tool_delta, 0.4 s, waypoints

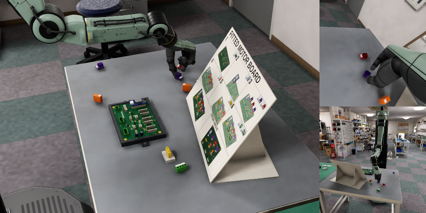R 46 778 1356, 0 100 0, 73 0 69, 10, tips 20 36 149, 20 78 150, 8 53 89, -14 48 79. Base. Camera 819, -2 57 82, 100 4 0

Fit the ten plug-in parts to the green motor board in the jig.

R501500513500500500502t500498500i500499500m500500500r500500500 B500500500
